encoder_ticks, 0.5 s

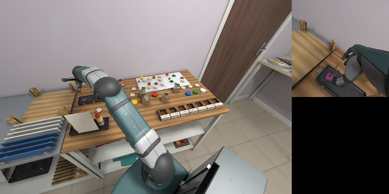R joints -3 46 62 30 28, 816 66 989, 12 29 -95, 95 -33 2, 28, tips 16 17 107, 16 77 107, 6 43 74. Torso joints 565. Base. Head -42 44. Camera 1 118 1521, 54 -48 -69, -67 -74 0
2016,2575,2752,2391,2363,28,16,17,107,16,77,107,6,43,74,565,0,0,2048,1572,2548

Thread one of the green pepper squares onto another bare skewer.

2095,2472,2896,2358,2322,29,16,16,106,16,77,107,6,43,74,565,0,0,2048,1572,2548
